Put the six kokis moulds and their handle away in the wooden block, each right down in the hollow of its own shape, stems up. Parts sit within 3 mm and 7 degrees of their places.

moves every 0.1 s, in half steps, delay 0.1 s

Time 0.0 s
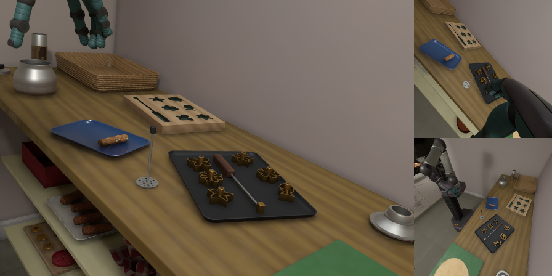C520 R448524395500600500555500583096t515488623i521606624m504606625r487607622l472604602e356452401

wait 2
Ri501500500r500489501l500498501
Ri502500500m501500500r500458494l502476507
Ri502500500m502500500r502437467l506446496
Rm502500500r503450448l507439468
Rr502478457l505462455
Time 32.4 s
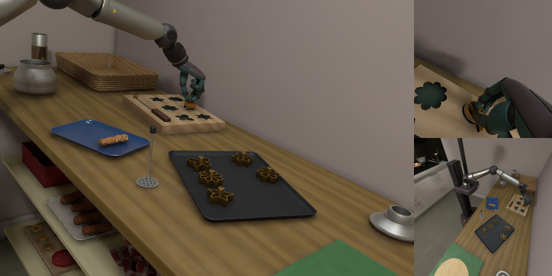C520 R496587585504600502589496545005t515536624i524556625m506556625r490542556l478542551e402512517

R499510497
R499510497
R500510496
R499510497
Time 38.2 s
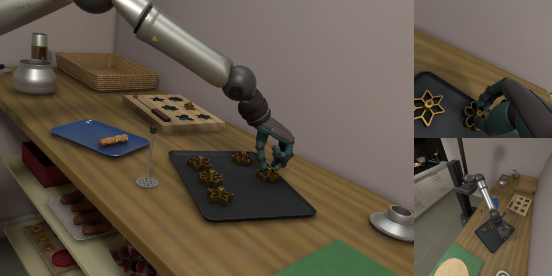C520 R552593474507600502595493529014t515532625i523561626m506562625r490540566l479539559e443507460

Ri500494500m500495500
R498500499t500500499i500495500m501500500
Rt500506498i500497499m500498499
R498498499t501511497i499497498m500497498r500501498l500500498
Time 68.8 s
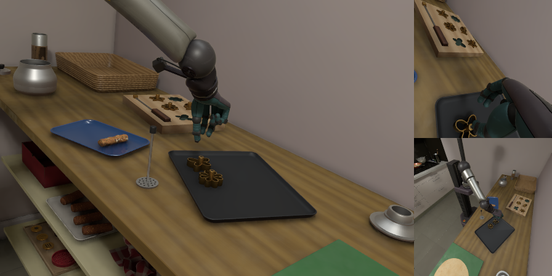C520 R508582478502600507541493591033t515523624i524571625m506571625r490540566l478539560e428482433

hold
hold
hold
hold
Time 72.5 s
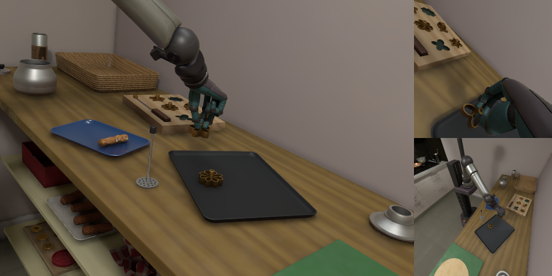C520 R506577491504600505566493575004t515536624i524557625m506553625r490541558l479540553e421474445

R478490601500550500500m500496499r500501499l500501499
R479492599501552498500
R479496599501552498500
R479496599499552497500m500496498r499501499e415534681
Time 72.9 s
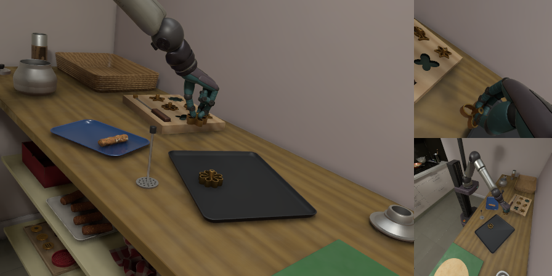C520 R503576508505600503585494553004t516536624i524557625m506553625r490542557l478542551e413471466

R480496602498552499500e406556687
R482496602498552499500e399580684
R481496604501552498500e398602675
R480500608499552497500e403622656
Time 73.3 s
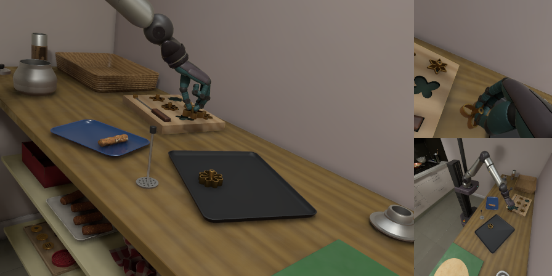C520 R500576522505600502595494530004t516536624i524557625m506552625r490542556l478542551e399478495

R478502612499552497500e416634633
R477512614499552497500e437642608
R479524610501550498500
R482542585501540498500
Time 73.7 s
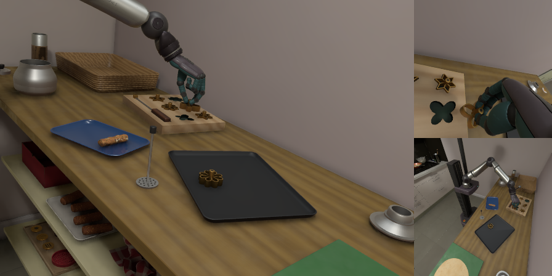C520 R496577542506600499600494497004t516536624i524557625m506552625r489542556l478542551e384499518

R487550555500528500500
R492540525
hold
hold
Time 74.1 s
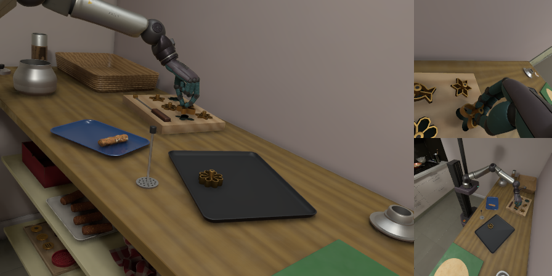C520 R494583553506600498598493479004t516536624i524557625m506552625r489542556l478542551e382514525

hold
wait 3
R502498494
hold
hold
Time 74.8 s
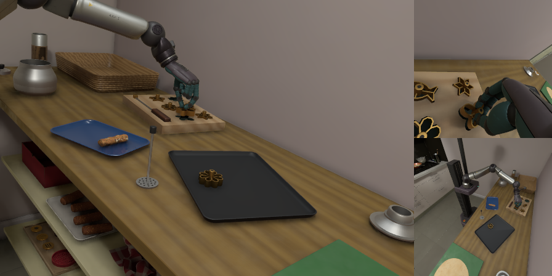C520 R494585554506600498597493478004t516536624i524557625m506552625r489542556l478542551e383515526

Rt500510497i498492497m500497498r500501499
hold
hold
R499500497501502498500
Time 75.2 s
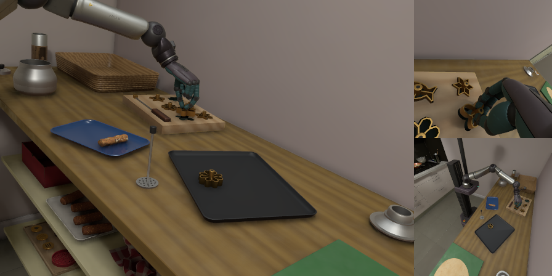C520 R494585554506600498597493478004t515536624i524557625m506553625r490543556l478542551e383515526

R500504496501504496500
R498508495500506494500
R498510495500506494500
R497512497
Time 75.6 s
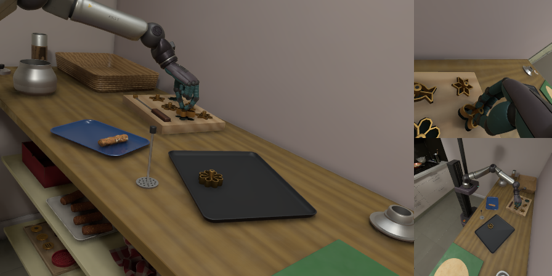C520 R494586554508600498597492476004t515536624i524557625m506553625r490543556l478542551e382516526

R500512496
R500510496
R499510497
R499510497
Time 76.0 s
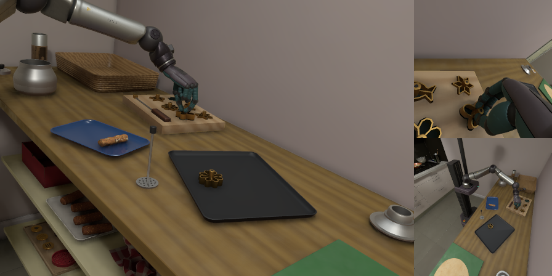C520 R494588553510600498596490475004t515536624i524557625m506553625r490543556l478542551e381518527

R499510497
R499510497
R500508496
hold
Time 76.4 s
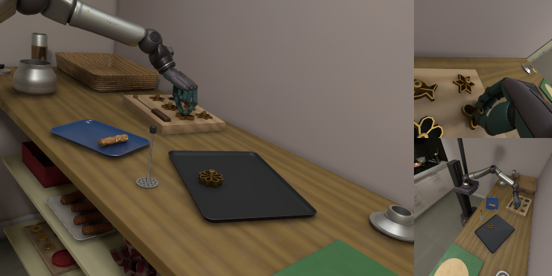C520 R494590553510600498596490475004t515536624i524557625m506553625r490543556l478542551e381519527

hold
R501500498
hold
hold
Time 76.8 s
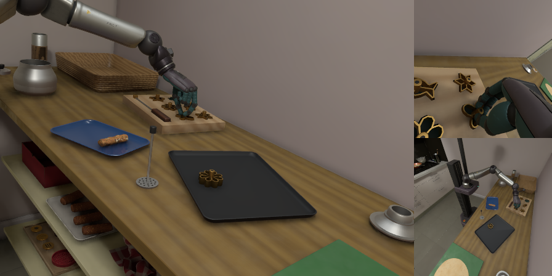C520 R494591553510600498596490475004t515536624i524557625m506553625r490543556l478542551e381520527

R499496497t500509497i499493498m500498499
Rt500504499i499497499m500499500
Rt500499500i500501500m500501500
Rt500497500i500503500m500503500
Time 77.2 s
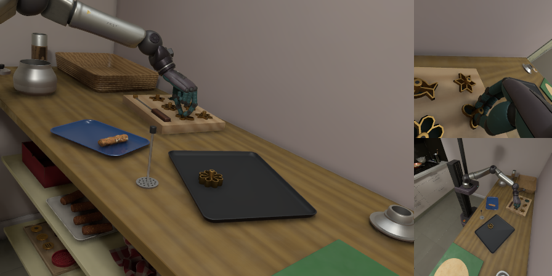C520 R494591553510600498596490475005t515536624i524558625m506553625r490543556l478542551e381520527

Rt500495500i500504500m500505500
R501494496t500486500i500512500m500517500r500498504l501498502
R500474494t500490500m500516500r500499504l501497503
R502452484m500511500r500498507l500498505
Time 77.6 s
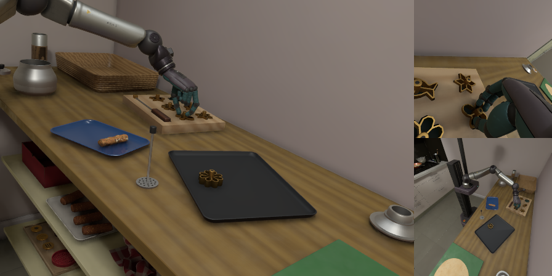C520 R494590553510600498596490475024t515526624i524566625m506564625r490542558l478540552e381520527

R511434450500504500500l500499504
R518432415499508502500r500500504
R525448381499512502500r500500502l501500502e510450480
R529466363499514502500r500500502l501500502e514456480
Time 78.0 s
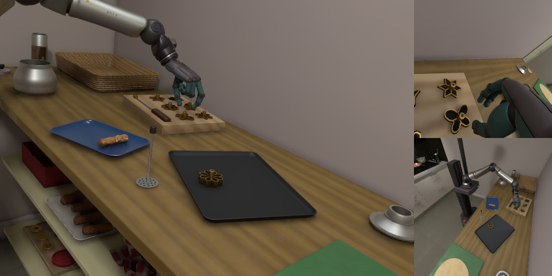C520 R495582548510600497596490473033t515523624i524571625m506571625r490541563l478539557e381513525

R530484355500514500500e523462479
R531492353500514500500r500500502l500500502e530464477
R532496351502514501500e538468474
R532498351501516503500e546470471
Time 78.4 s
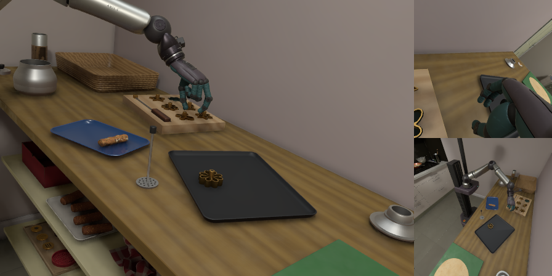C520 R501578522509600497593491465033t515523624i524571625m506571625r490541566l479539559e384506522

R532498351501516503500
R532500351499516502500
R530500351500516500500
R532498351500516500500
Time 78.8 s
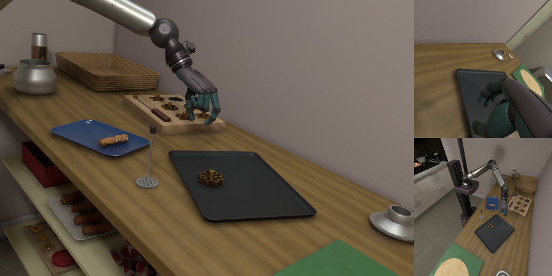C520 R507578498507600496590492457033t515523624i524571625m506571625r490541566l478539560e392500516

R532500351500514500500
R531504353499514502500
R530514355500514500500
R527528365500512500500
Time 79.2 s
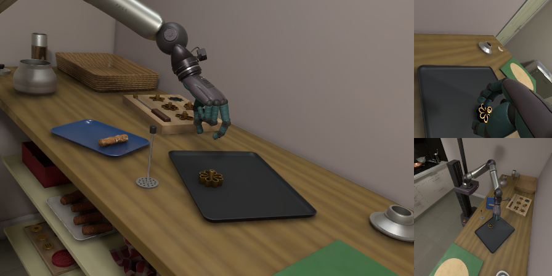C520 R512578475506600496586493450033t515523624i524571625m506571625r490541566l478539560e402496509

R521542397500510500500
R513550434
R505540470500504500500
R501522487
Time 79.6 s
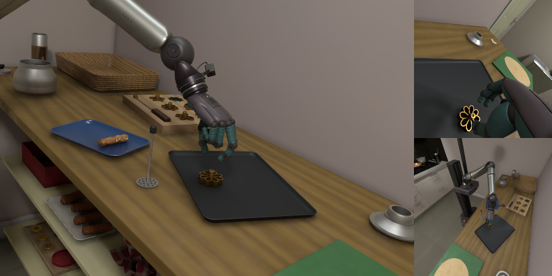C520 R516585459505600496583493445033t515523624i524571625m506571625r490541566l478539560e413496501

hold
hold
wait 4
R497500501e500508506
Re500508506
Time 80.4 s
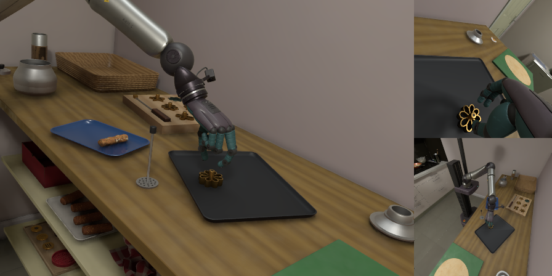C520 R516587458506600495583493445033t515523624i524571625m506571625r490541566l478539560e414498501

hold
hold
hold
R499510497502500501500t500504500i500495500m500495500
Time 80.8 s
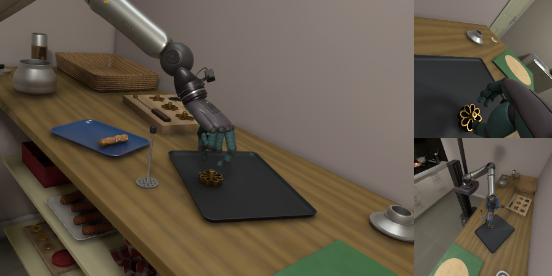C520 R516587458506600495583493445033t515523624i524571625m506571625r490541566l478539560e414499502

R498522495503502499500
R500532496t500504500i500495500m500495500
R499536497t500504500i500494500m500495500
R498530499i500495500m501495500
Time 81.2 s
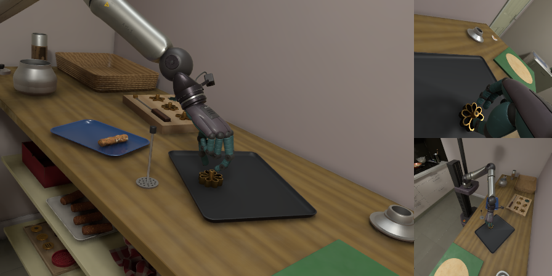C520 R516590458506600496583493444025t515527624i524566625m506566625r490541566l478539560e415500502

R498520499t500503500i500494500m501495500
R498512499t500504500i500494500m500495500
Ri499494500m500495500
Rt499504500i499494500m500495500
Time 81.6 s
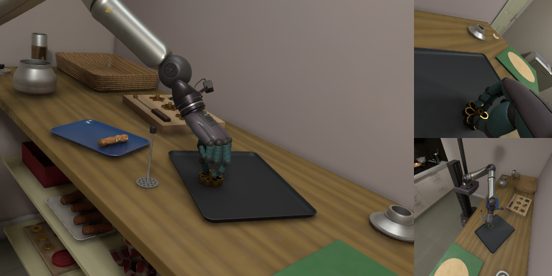C520 R516594458506600496582493444013t516531624i524558626m506559625r490541566l478539560e416502502

Rt499504500m500495500
Rt500504500i500500499m500497500
Rt500503499i500497499m500498499r500500499
R499498497t501508497i499495498m499497497r500500497l501501498
